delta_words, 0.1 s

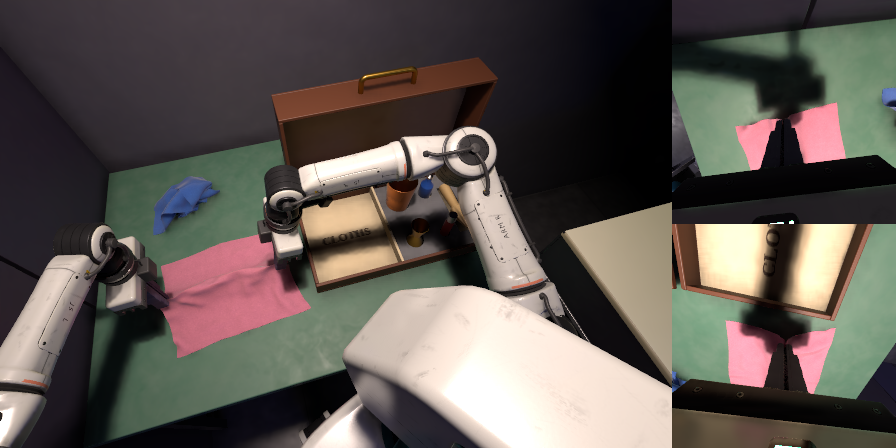R -131 701 333, -17 98 -5, 32 0 -95, 3. L -379 704 245, -1 100 1, -31 -1 95, 2. Base. Camera 1584, 0 85 53, 100 1 0

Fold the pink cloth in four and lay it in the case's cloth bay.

R right 7 up 38 near 18 tipaway 1 open 2 L right 2 up 39 near 17 tipnear 1 cw 1 tipleft 1 close 2 B500500500
